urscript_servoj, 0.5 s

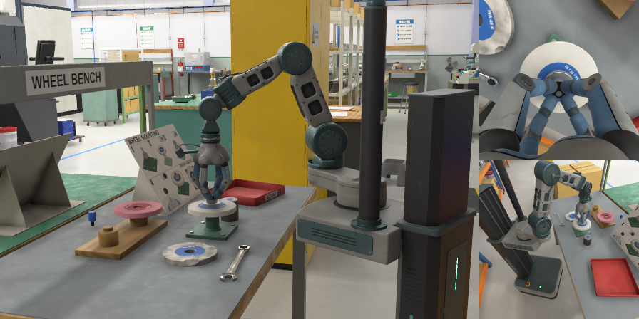R joints 17 -65 15 112 0 53 120, 456 211 126, 0 0 -100, 30 -95 0, 15, tips 0 -17 156, 17 0 156, 0 17 157, -17 0 156. Torso joints 574. Base. Camera -749 1356 550, 68 -71 -19, -73 -69 -1
servoj([0.3013, -1.1356, 0.2547, 1.9596, 0.0040, 0.9269, 2.0921])
rq_move(231)
set_thumb([0.000, -0.017, 0.156])
set_index([0.017, 0.000, 0.156])
set_middle([0.000, 0.017, 0.157])
set_ring([-0.017, 0.000, 0.156])
set_torso([0.574])
set_base([0.000, 0.000, 0.0000])

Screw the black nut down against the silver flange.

servoj([0.2832, -1.1119, 0.2433, 1.9718, 0.0022, 0.9276, 2.1646])
rq_move(220)
set_thumb([0.000, -0.022, 0.157])
set_index([0.021, 0.000, 0.157])
set_middle([0.000, 0.021, 0.157])
set_ring([-0.022, 0.000, 0.157])
set_base([0.000, 0.000, 0.0001])
